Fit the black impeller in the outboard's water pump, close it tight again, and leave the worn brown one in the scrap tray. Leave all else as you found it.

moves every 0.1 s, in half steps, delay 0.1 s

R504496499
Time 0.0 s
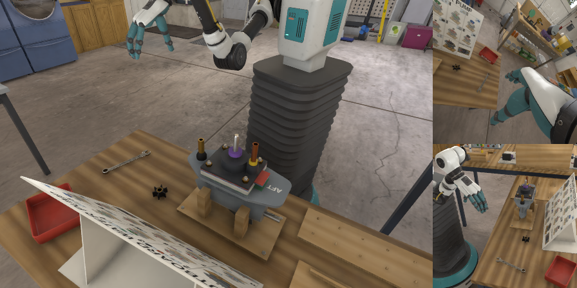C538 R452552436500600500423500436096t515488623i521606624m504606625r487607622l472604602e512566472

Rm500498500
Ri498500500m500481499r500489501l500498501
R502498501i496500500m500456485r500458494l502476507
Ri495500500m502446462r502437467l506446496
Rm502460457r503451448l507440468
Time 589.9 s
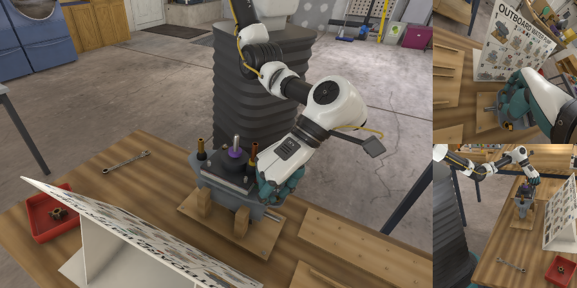C538 R530596331500600500412500453002t518534606i519558608m507544565r490542558l478541552e530553421

Rt500501500i500499500
Rt500499500i500501500
Rt500496500i500503500
Rt500494500i500506500
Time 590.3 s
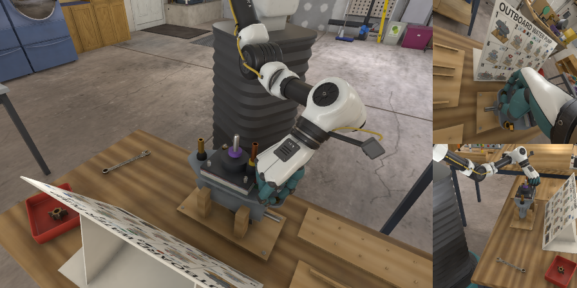C538 R530596331500600500412500453003t518533606i519558608m507544565r490542558l478541552e530553421

Rt500497500i499506500m500499504r500500502l500499502
Rm500500506l500499503
Rm500500506r500499506l500499503
Rm500500505
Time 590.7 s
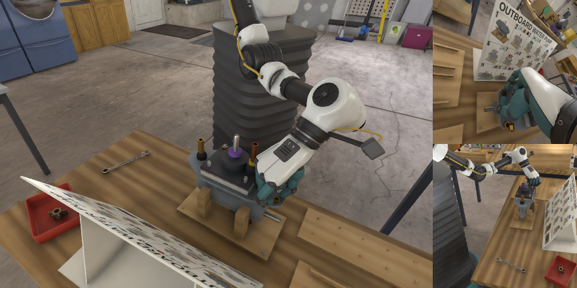C538 R530596331500600500412500453010t518529606i518564608m507544569r490542560l478540554e530553421

Rr500499505l501498503
Rm499500502l501499503
hold
Rm500500501l500500502
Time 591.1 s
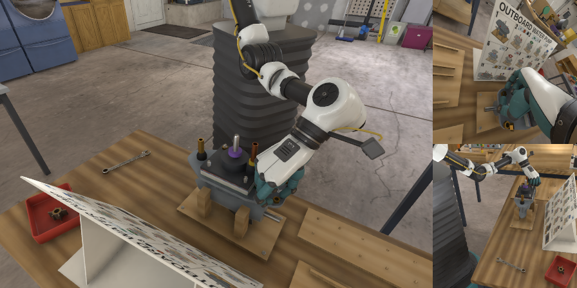C538 R530596331500600500412500453010t518529606i518565608m506544574r490540566l479539559e530553421

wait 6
R501500503498496499500
R503504503498492499500
hold
R503500503t499505500i500495500
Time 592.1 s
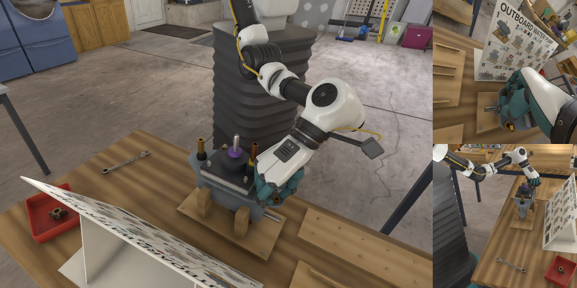C538 R530597331500600500413500450010t518529606i518565608m506544574r490540566l479539559e530554422

hold
Rt500504500i500495500
Ri500495500
Ri500500501
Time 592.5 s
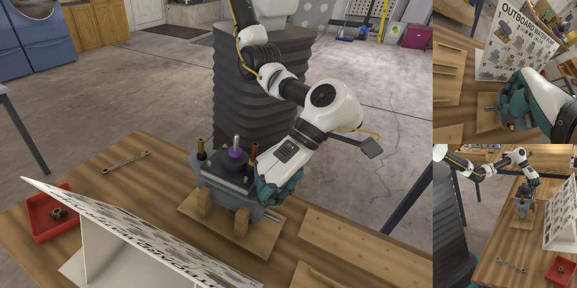C538 R530597331500600499413499450003t517534607i518559608m507544574r490540566l479539559e530554422

Rt500499499i500499499
Rt500501498i500498498m500500497r500500497l501501498
hold
Rt500503499i500497499m500500497r500500497l501500497
Rm500500497r500500497l500500498
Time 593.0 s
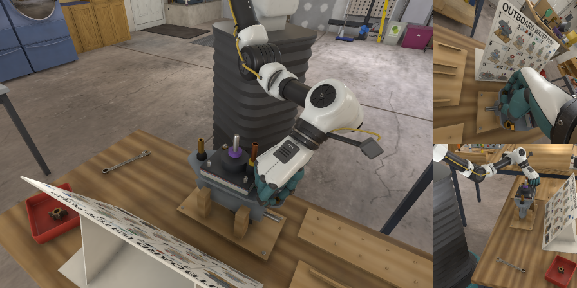C538 R530597331500600499413500450002t518534605i518559606m507544571r491540563l479539557e530554422

Rm500500497l500500498
Ri500497499m500500497r500500497l500500498
R501494503m500500497l500501498
R501488503m500500497r499501498l500501498
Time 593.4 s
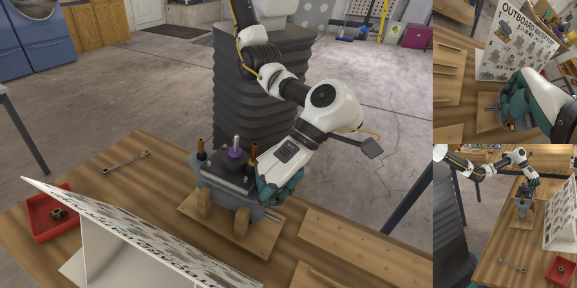C538 R530597331500600499413500450002t517534606i518559607m507544568r491540560l479539554e530554422

R501480503
R499476502
R499480502i501496499m500501499r500501499l500501499
hold
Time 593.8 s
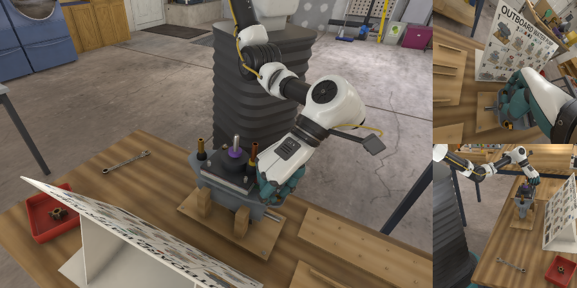C538 R530595331500600500413500450002t517534606i518559607m507544565r490541559l479540553e530554422

hold
hold
R485486501501490498500
R464474500501480496500
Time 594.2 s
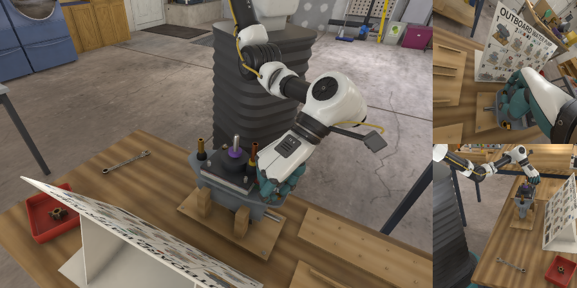C538 R530594331500600500413500450002t517534606i519558608m507545564r490542558l478541552e529555422

R432464502499468496500
R408462504499460496500
R392464512496450499500
R394466520496446501500
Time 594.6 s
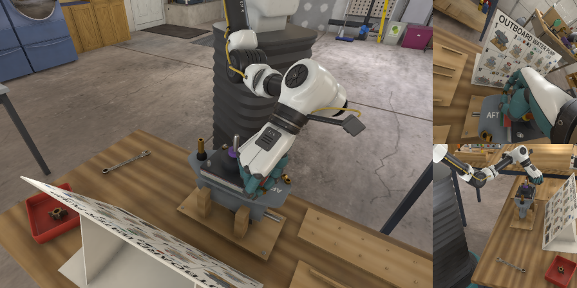C538 R517588331503600500426502432002t517534606i519558608m507545564r490542558l478541552e512560425

R407476536496442501500
R424480543497442501500
R442488556499438504500
R458490562499434504500
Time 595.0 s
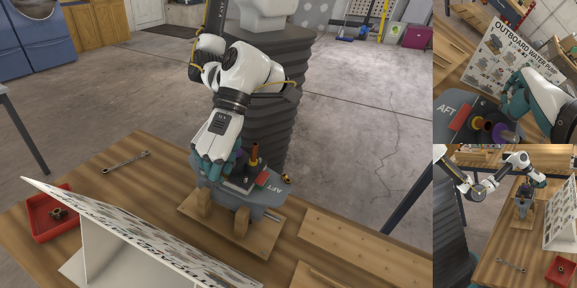C538 R500585337502600499456500410002t517534606i519558608m507545564r490542558l478541552e481562435

R473490565501434503500
R488490559502440501500
R498494542502456501500
R502500524502472501500
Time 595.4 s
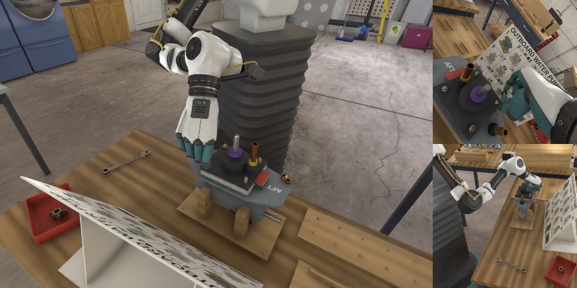C538 R495583349500600499496499400002t517534606i519558608m507545564r490542558l478541552e453547443

R503502510503488499500
hold
hold
R503496499500500500500
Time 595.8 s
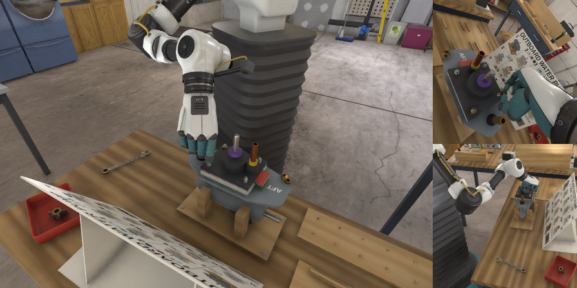C538 R495584351501600500505500400002t517534606i519558608m507545564r490542558l478541552e449543443

hold
hold
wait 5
R502506501
R504514501
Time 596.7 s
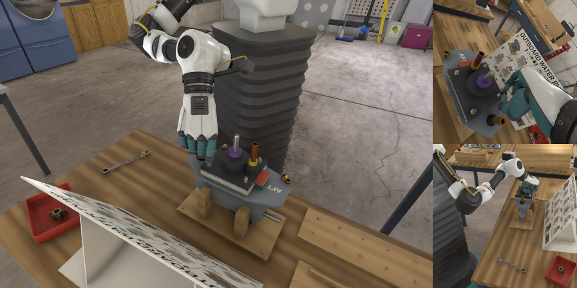C538 R495584351501600500505500400002t517534606i519558608m507545564r490542558l478541552e449543443

R504516501499500502500
R504514501t501503500i500495498r500501499
R502508501
R502506501
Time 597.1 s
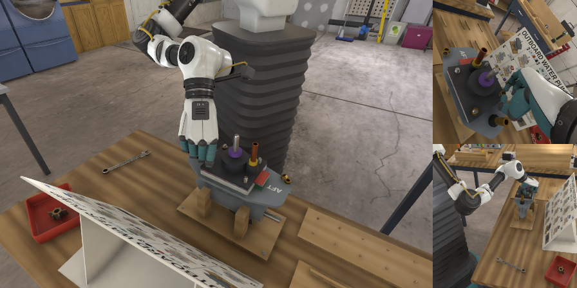C538 R495587351500600500505500400002t518533607i519557607m507545564r490542557l478541552e452547445

R500504500
R502506501
R502506501
R502508501500500500500
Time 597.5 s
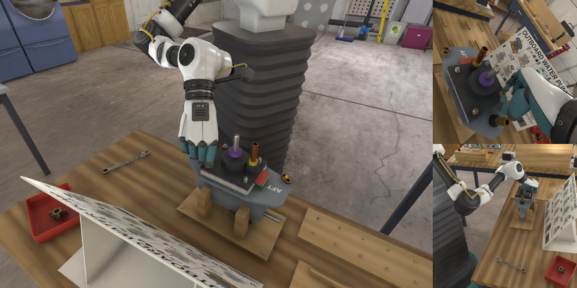C538 R495587351500600500505500400003t518533607i519556607m507545564r490542557l478541552e452548445

R502512501
R502514501
hold
hold
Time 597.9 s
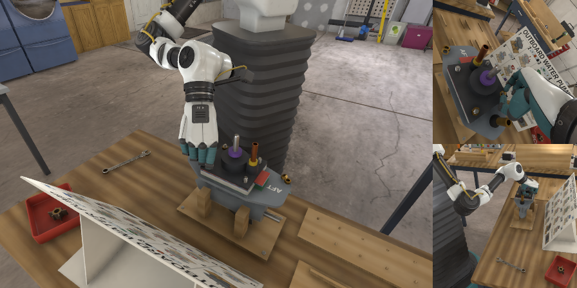C538 R495589351500600499505499400003t518532608i519556606m507545564r490542557l478541552e453548445

hold
Rt500503499i500499500
Rt500499500i500499500
Rt500498500i500502500
Rt500495500i499504500
